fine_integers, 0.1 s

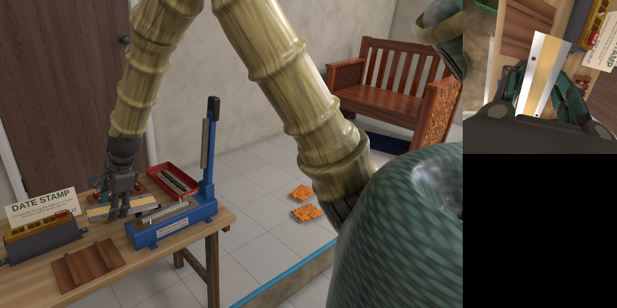R 612 -524 147, 28 -17 -95, 42 -86 28, 55. Base. Camera 415 259 695, -16 -87 -46, -98 18 0
61223,-52375,14684,28064,6882,3456,5547,0,0,0

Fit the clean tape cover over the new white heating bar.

56626,-54074,14691,28518,6957,2520,4767,-4,1,1
